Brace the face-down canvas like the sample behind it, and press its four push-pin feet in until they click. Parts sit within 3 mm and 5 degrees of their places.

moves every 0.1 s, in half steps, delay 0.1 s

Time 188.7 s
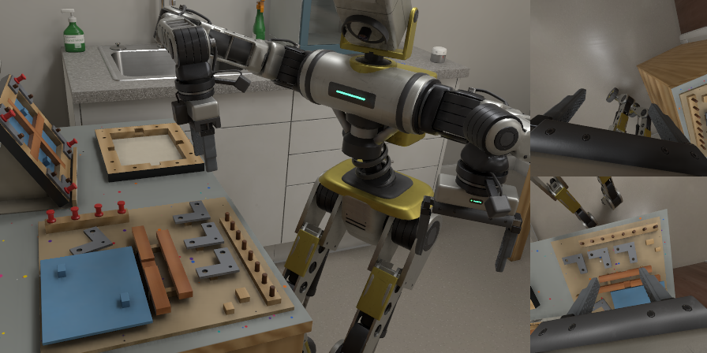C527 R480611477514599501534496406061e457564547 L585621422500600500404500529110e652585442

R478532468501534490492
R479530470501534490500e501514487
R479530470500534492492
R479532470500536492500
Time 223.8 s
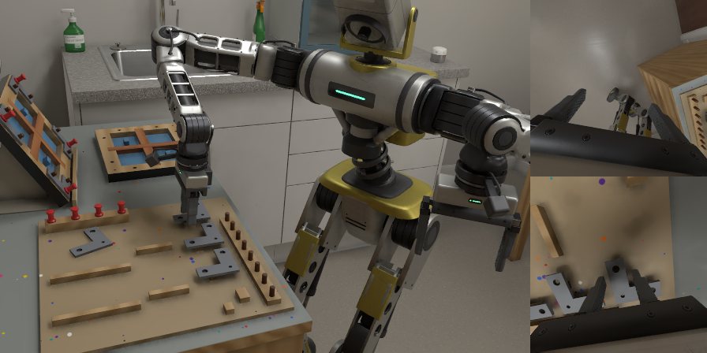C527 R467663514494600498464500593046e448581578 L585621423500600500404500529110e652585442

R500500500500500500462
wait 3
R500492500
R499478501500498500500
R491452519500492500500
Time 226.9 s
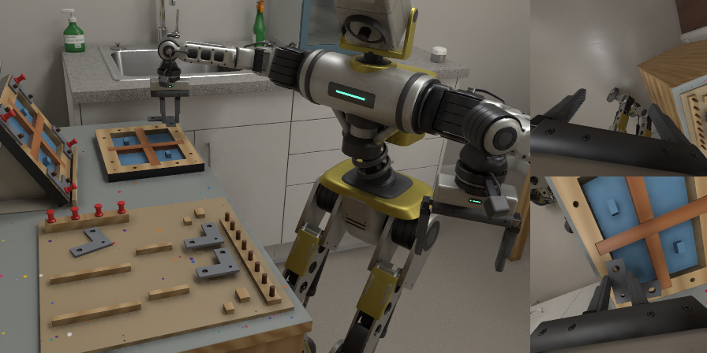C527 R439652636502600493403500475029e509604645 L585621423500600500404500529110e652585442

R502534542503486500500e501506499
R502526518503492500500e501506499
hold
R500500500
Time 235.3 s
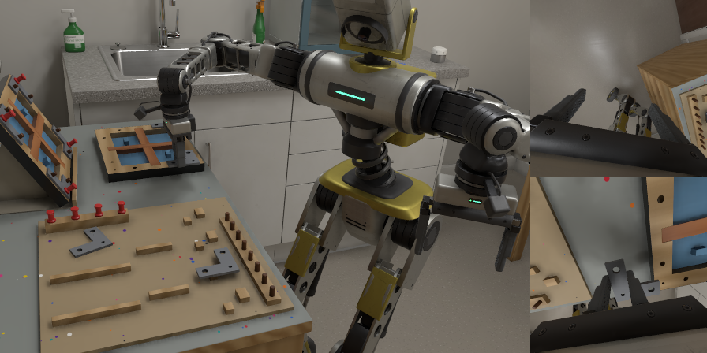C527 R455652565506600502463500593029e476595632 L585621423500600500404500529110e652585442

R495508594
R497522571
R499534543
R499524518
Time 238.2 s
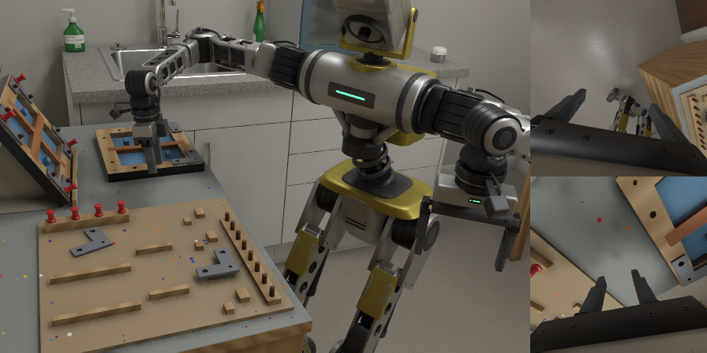C527 R441652550513599498511500599045e462588617 L585621423500600500404500529110e652585442

R465500405499538499500
R465498405497536497500e467472415
R464498407497536497500
R462498405497538497500
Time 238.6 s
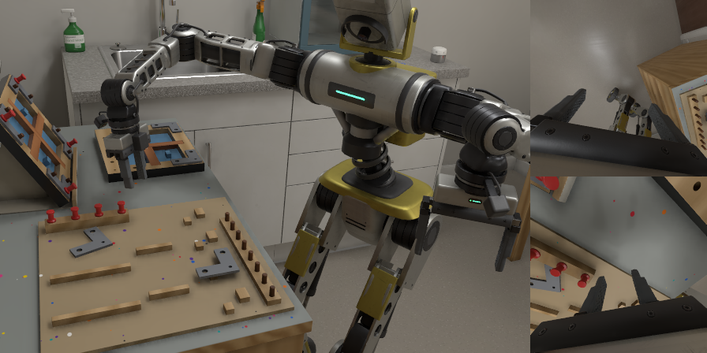C527 R433652529515599494539500592045e452582598 L585621423500600500404500529110e652585442

R465500405497538497500
R464502407497536497500
R465504408497536497500
R468512416497534497500
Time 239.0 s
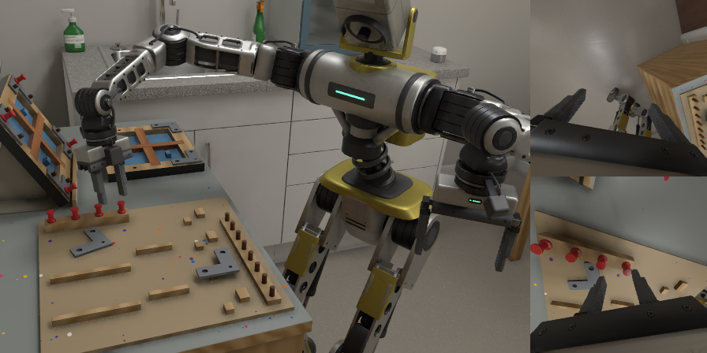C527 R425652508514598488564500577045e448581578 L585621423500600500404500529110e652585442

R478528441499522499500
R487540469499512499500
R494528489
R499510499
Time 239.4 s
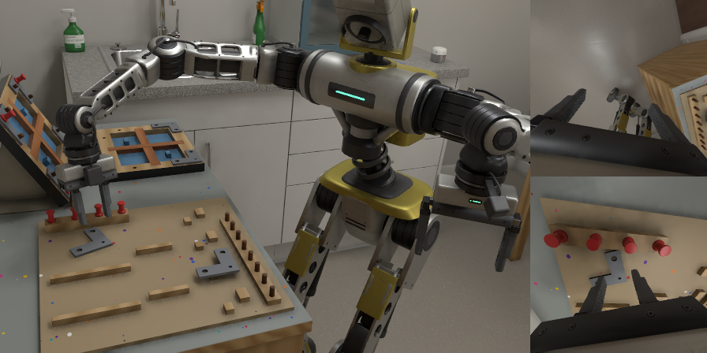C527 R420657495514598485577499564045e448585563 L585621423500600500404500529110e652585442

R499500501500500503500
R499500501
hold
R501504501
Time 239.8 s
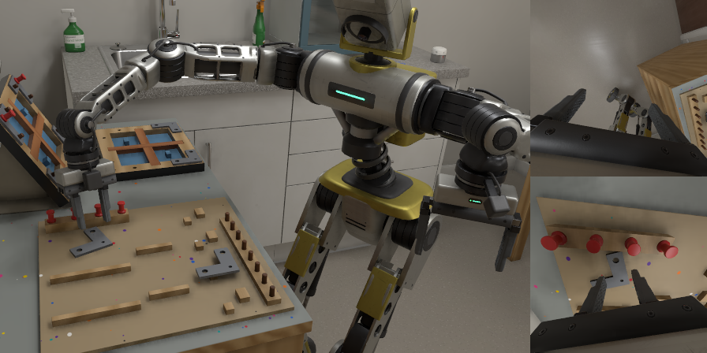C527 R420659495513598484577500564045e448585563 L585621423500600500404500529110e652585442

R501520501500498500500
R499536501
R499534501
R500524500
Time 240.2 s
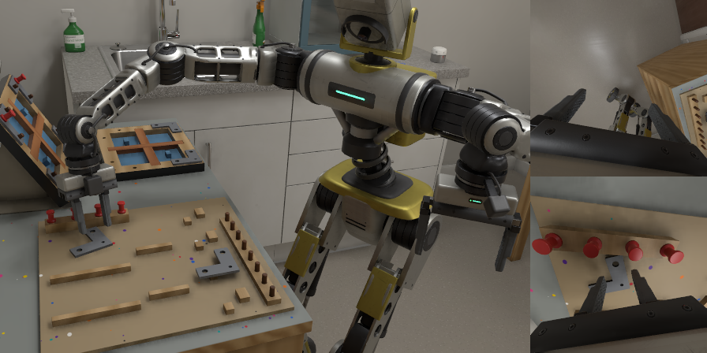C527 R420663495513598484577500564045e448587562 L585621423500600500404500529110e652585442

R500512500
hold
hold
R500500500500500500460
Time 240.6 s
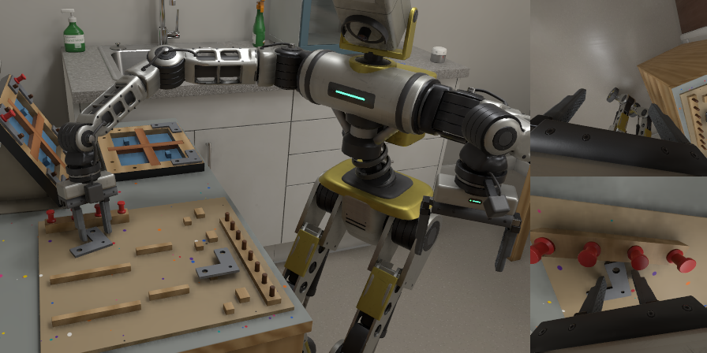C527 R420666495513598484577500564045e449589562 L585621423500600500404500529110e652585442

R500500500500500500460
R500500500500500500467
hold
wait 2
R500472500
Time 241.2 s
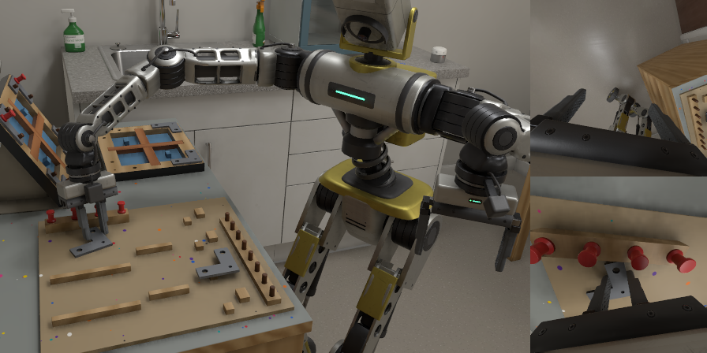C527 R420666495513598484577500564029e449589562 L585621423500600500404500529110e652585442

R500442500
R500430500
R503438506500496500500
R513464531500482500500
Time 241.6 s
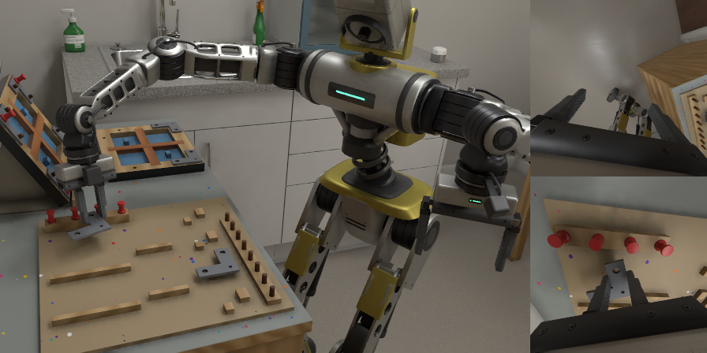C527 R420654495513598484576500565029e448584564 L585621423500600500404500529110e652585442

R521488557501470499500e498486555
R524500568500464497500e500490562
R525500570499462499500
R525500570500462500500
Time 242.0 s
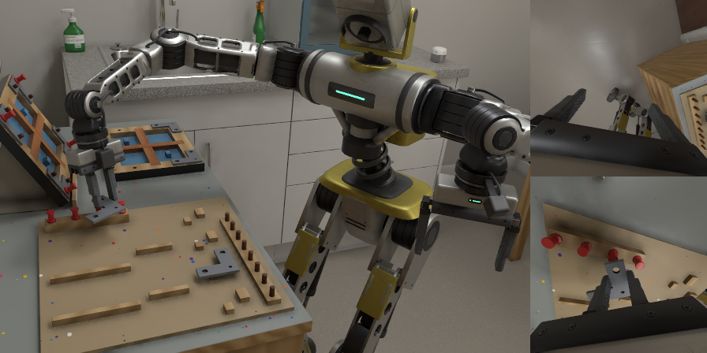C527 R424651507517598487560500580029e448581574 L585621423500600500404500529110e652585442

R523500570500462500500
R521500569501462499500
R521500569501462499500
R517500567500464500500
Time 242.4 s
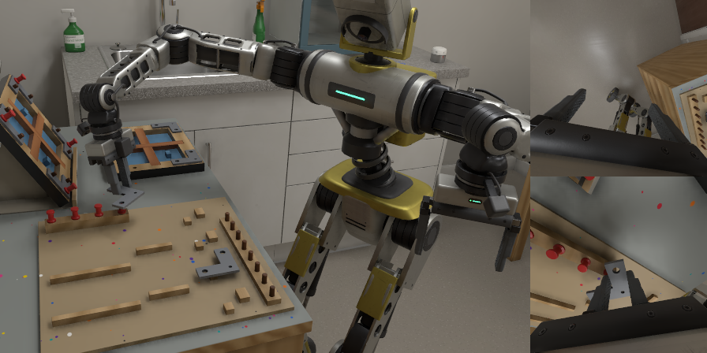C527 R429651523520598493534500594029e449581588 L585621423500600500404500529110e652585442

R515500569500464500500
R513500569500462500500
R508500568500462500500
R505500565501462499500
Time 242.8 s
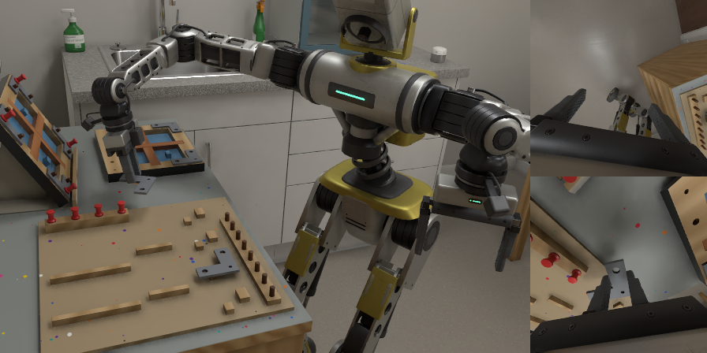C527 R432651538521598498506501600029e453583601 L585621423500600500404500529110e652585442

R504500564503462500500
R501500564501464501500
R497500565500464500500
R494500565500462500500
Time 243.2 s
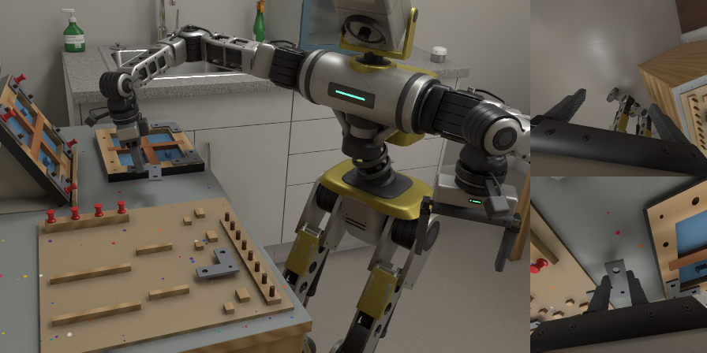C527 R433651552520598505477500597029e457586610 L585621423500600500404500529110e652585442

R491500563500462500500
R490500561501462499500
R487500561501462499500
R484500561500462500500
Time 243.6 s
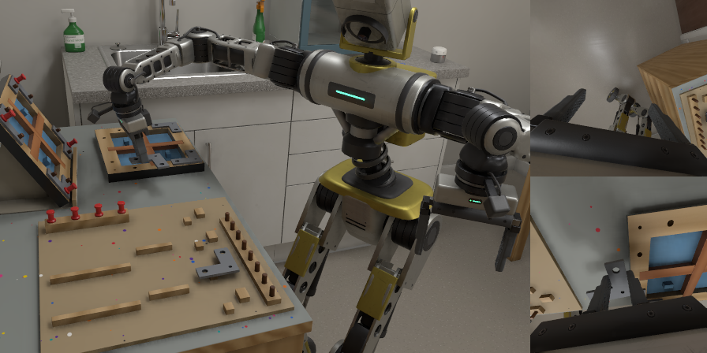C527 R431651566518598510450500587029e462588618 L585621423500600500404500529110e652585442

R483500560500462500500
R478500559500464500500
R477500558500464500500
R474500558500462500500
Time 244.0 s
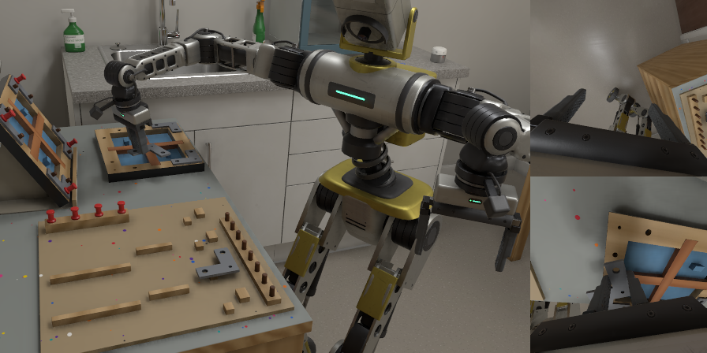C527 R427651579514598515428500569029e467591624 L585621423500600500404500529110e652585442

R471500558500462500500e518514513
R467500556501462501500
R465500555501462501500
R463500555500462500500
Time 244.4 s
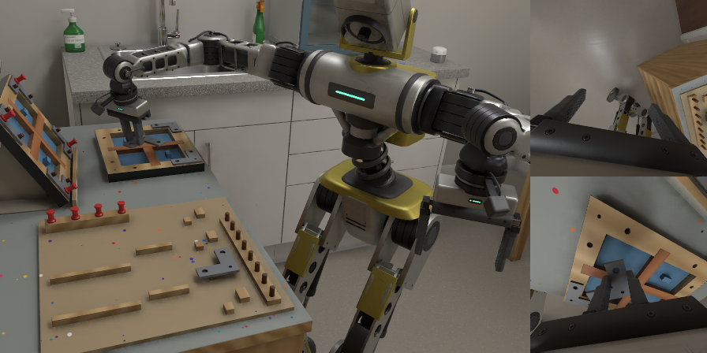C527 R420651592509598519411500546029e470593627 L585621423500600500404500529110e652585442

R461500554500462500500
R458500554500462500500
R454500553500462500500
R452500551500462500500
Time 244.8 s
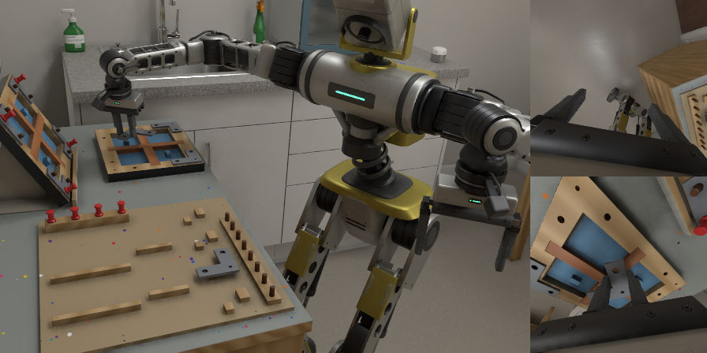C527 R411651604504598520402500519029e472593628 L585621423500600500404500529110e652585442

R451500550501462501500
R448500550501462501500
R445500550500460500500
R445502550500460500500
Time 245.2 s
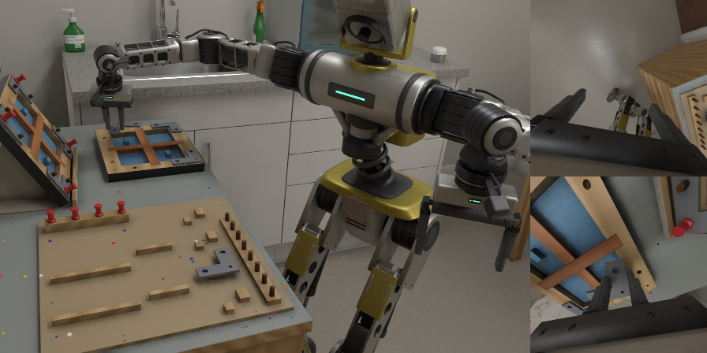C527 R400651616498598521401500490029e470592627 L585621423500600500404500529110e652585442

R447506546500464503500
R458520537501470501500
R470534527500478500500
R485526513
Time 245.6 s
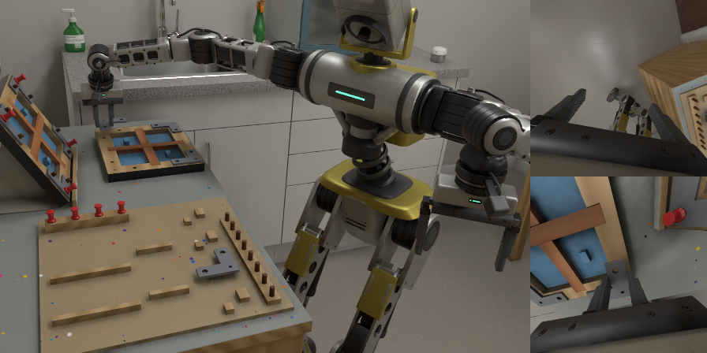C527 R390655625493598520406500465029e465590622 L585621423500600500404500529110e652585442

R494508503
hold
hold
R500514500
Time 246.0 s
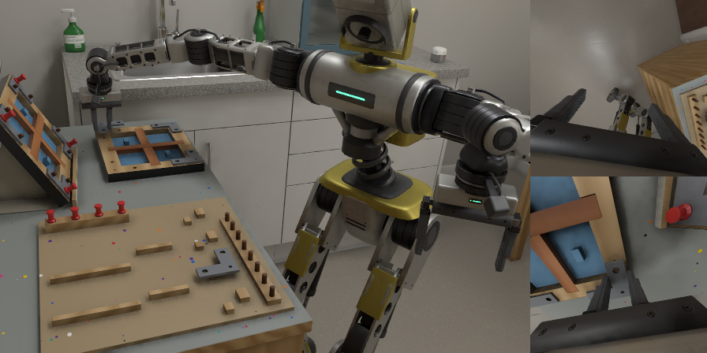C527 R388657626492598519407500463029e463590619 L585621423500600500404500529110e652585442

R501528501
R501526501
R500514500500498500513
R500506500
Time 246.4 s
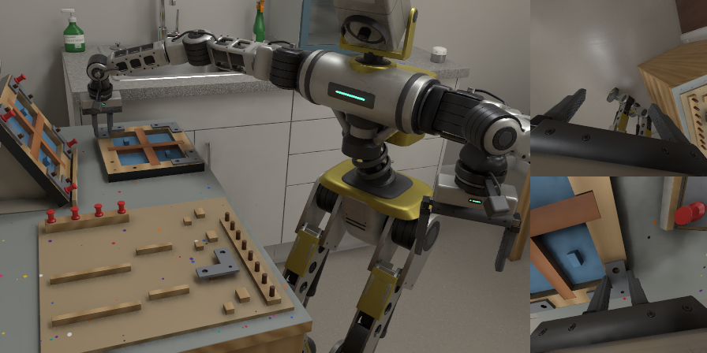C527 R388661626492598519407500463029e463590618 L585621423500600500404500529110e652585442

R500502500500500500500
hold
hold
hold
R500490500
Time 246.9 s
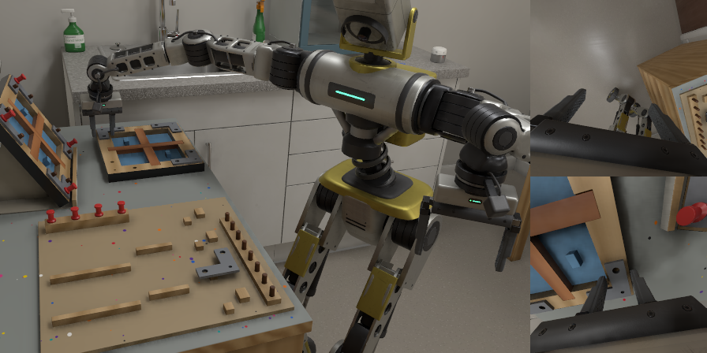C527 R388662626492598519407500463042e462590618 L585621423500600500404500529110e652585442

R503478497
R516458477
R532444453499500499500
R547460432
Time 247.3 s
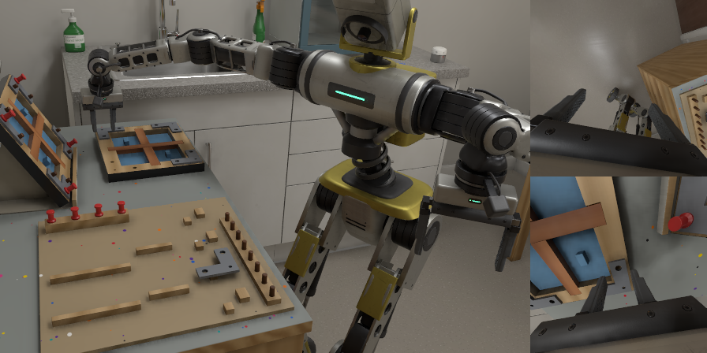C527 R391655623492598519407500462042e465590621 L585621423500600500404500529110e652585442

R558486417496500499500
R562500410
R563502408497502497500
R564502410496502496500e507506504
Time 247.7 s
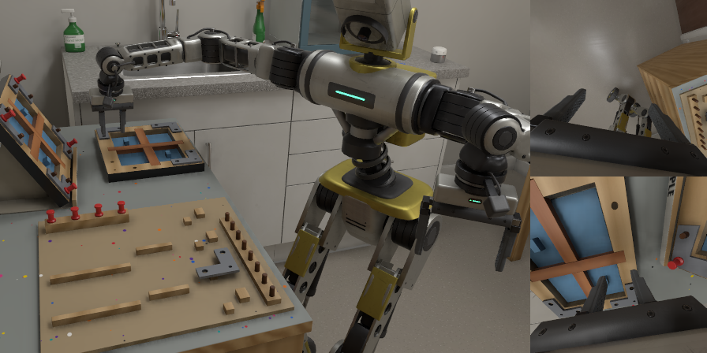C527 R403651604492598517407499462042e471591628 L585621423500600500404500529110e652585442

R563504408496500496503e501506501
R563504408497500497500
R563502408497500497500
R563500408494500497500
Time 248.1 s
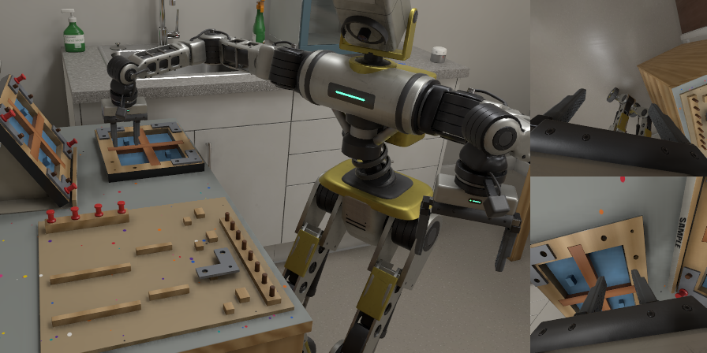C527 R417652584494599515407500463045e471592628 L585621423500600500404500529110e652585442

R563502411
R562502410497500497500
R563502408496500496500
R562500410494502497500
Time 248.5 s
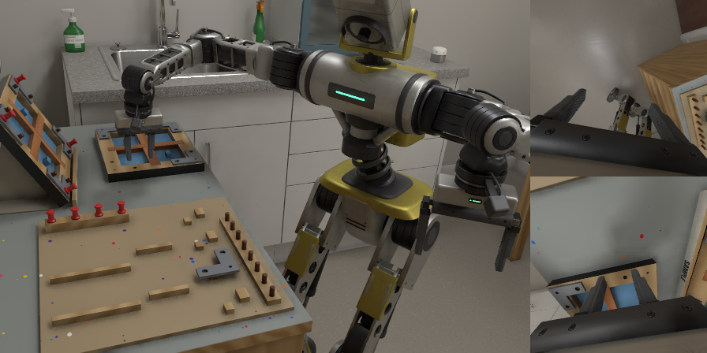C527 R431652564495599512407500463045e466590623 L585621423500600500404500529110e652585442

R562500410
R562500410496500499500e461482439 Le499500501
R562502410
R562500410496500499500
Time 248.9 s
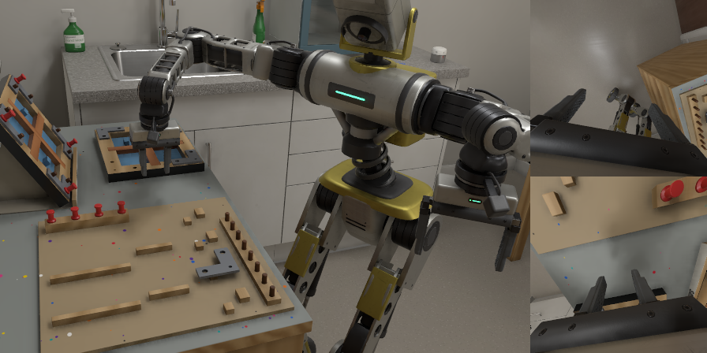C527 R444652544496599509407499463045e458587612 L585621423500600500404500529110e652585442

R562502410496500496500
R562500410496500496500
R562500410496500499500e477484405
R562500410496500499500
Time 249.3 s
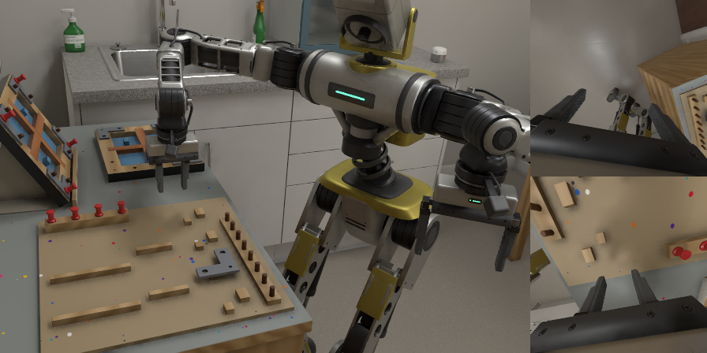C527 R458652524498600507407500463045e450585593 L585621423500600500404500529110e652585442

R562500410496500499500
R560500411496500499500
R560500411496500499500
R562500410496502499500e512494402
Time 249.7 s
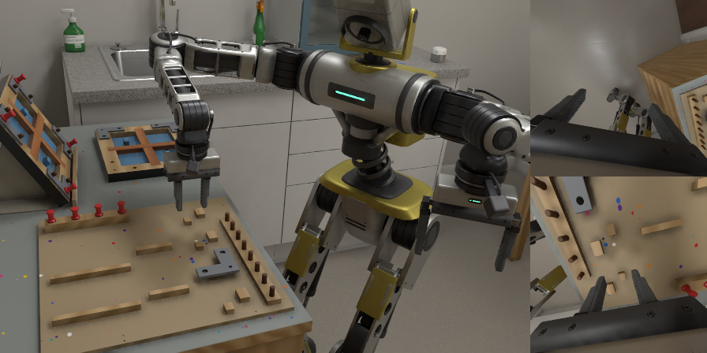C527 R472652504498600504407500463045e448583571 L585621423500600500404500529110e652585442

R562500410496500499500
R560500411496500499500
R559504416494500497500
R546516433
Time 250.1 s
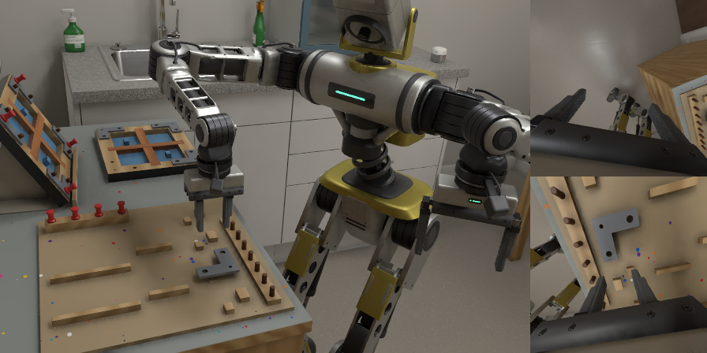C527 R485652484499600502407500464045e452582548 L585621423500600500404500529110e652585442

R529528454
R513522477
R505506494
hold
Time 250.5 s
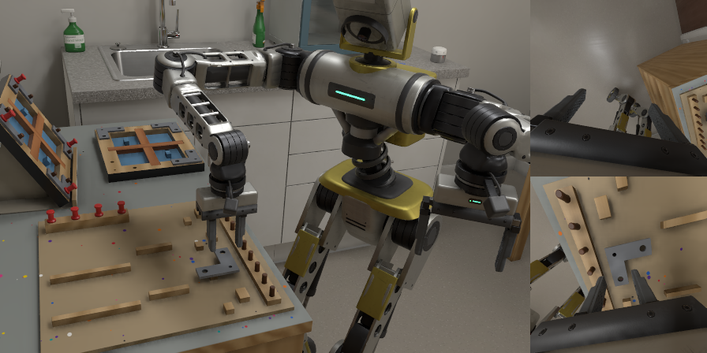C527 R491656476500600501407500464045e457586537 L585621423500600500404500529110e652585442

hold
R499500499
hold
R500510500
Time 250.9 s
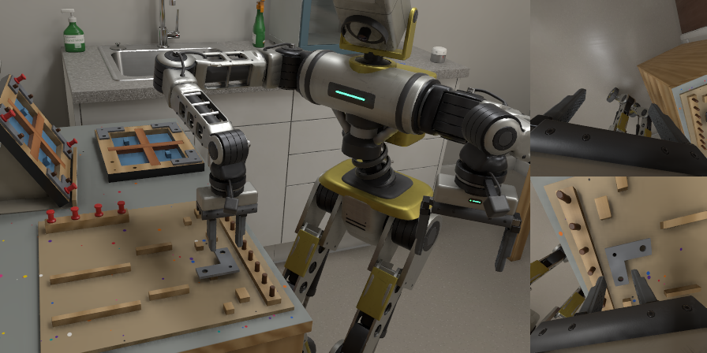C527 R491656476500600500407500464045e457586537 L585621423500600500404500529110e652585442

R499530499
R499536499500502500500
R500530500
R500518500
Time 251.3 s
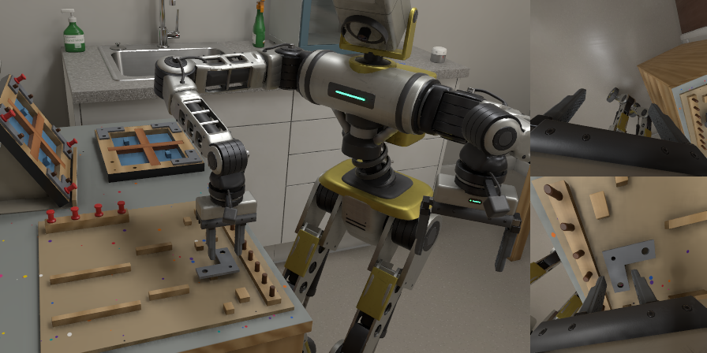C527 R491662476500600500407500464045e457588537 L585621423500600500404500529110e652585442

hold
hold
R500500500500500500460
R500500500500500500460
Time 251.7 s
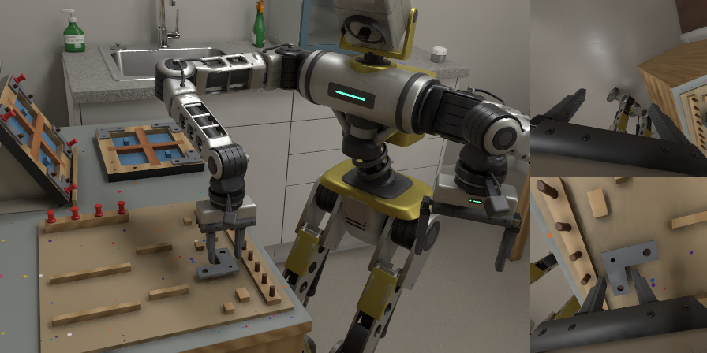C527 R491664475500600500407500465045e457590536 L585621423500600500404500529110e652585442

R500500500500500500467
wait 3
R500494500
R499484501
R489454515500506500500
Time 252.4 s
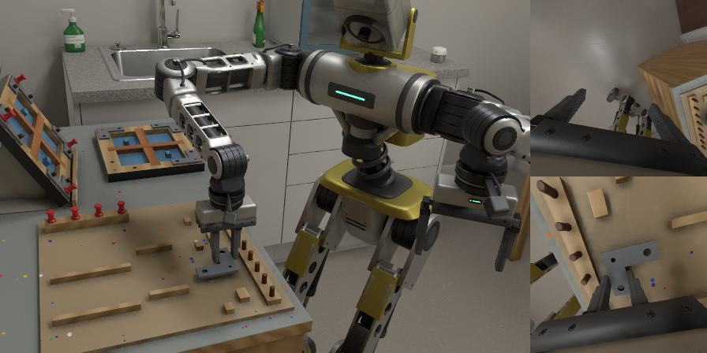C527 R491663475500600500407500464029e457589536 L585621423500600500404500529110e652585442

R476432532500516500500e479456543
R460448555500526500500
R446480573500532500500
R441498582501536499500
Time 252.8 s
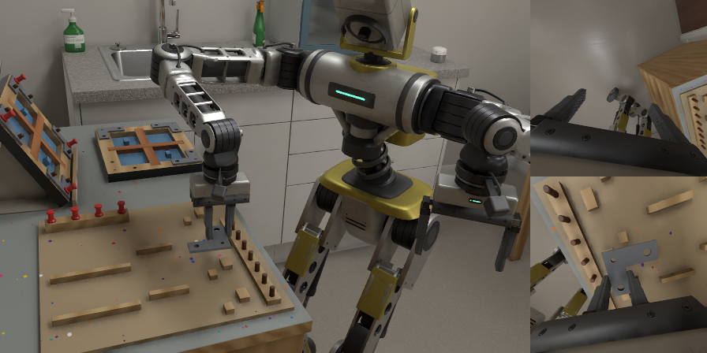C527 R486652482499600500403499475029e453583545 L585621423500600500404500529110e652585442

R438500582501538499500
R439500580500538500500
R441500582501538501500
R441500582501536501500
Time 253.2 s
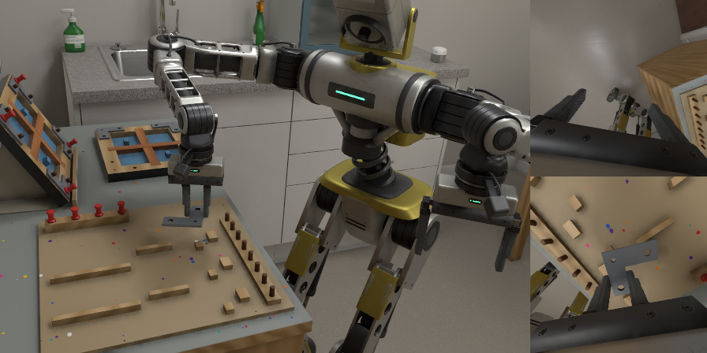C527 R472652500500600499400500504029e448583567 L585621423500600500404500529110e652585442

R439500580500536500500e507500599
R439500580500538500500
R441500582503538500500
R439500580503536500500
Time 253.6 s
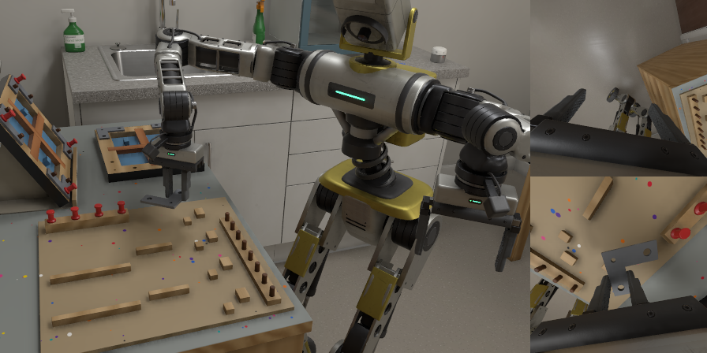C527 R459652518500600499405500532029e449584589 L585621423500600500404500529110e652585442

R439500580500536500500
R439500580500538500500
R439500580501538501500
R439500580501536501500
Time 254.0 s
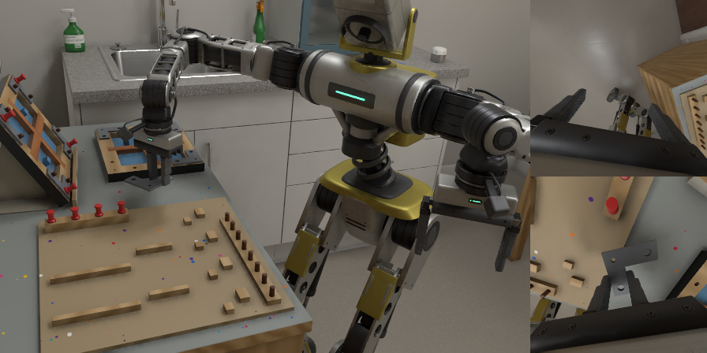C527 R446652537501600500418501558029e456587607 L585621423500600500404500529110e652585442

R439500580500536500500
R441500582500538500500
R441500582501538501500
R441502579501536501500
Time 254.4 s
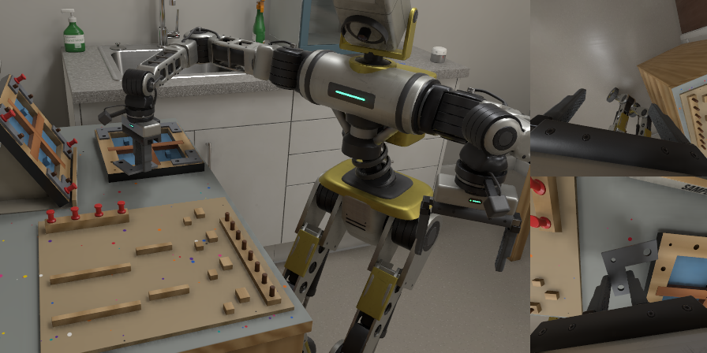C527 R433652555501600500438501579029e463589619 L585621423500600500404500529110e652585442

R445506574500534500500
R457520555500526500500
R473534535501516501500
R487526518501508501500
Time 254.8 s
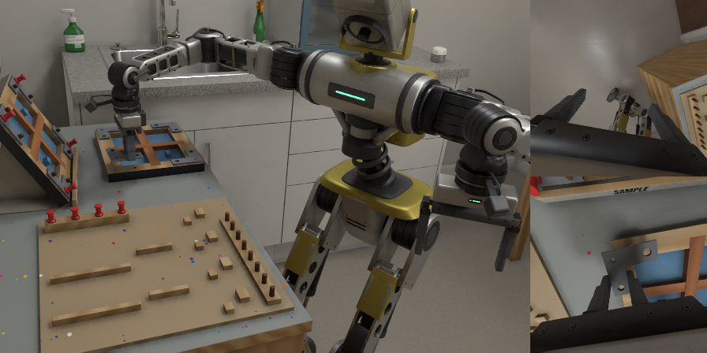C527 R421654570501600499459501591029e468590624 L585621423500600500404500529110e652585442

hold
hold
hold
hold
hold
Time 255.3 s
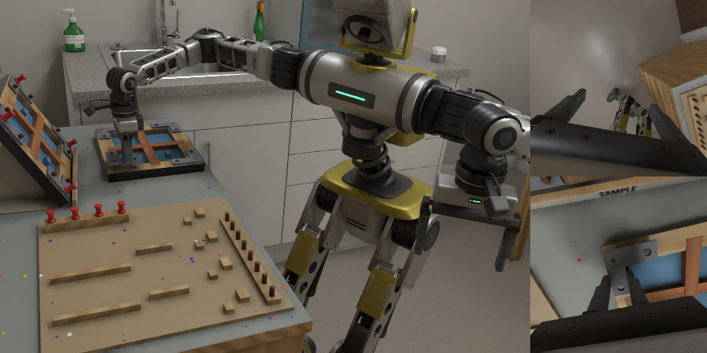C527 R419657573500600500463500593029e468590625 L585621423500600500404500529110e652585442

R500516497
R500530497
R499526499
R500514500500500500513
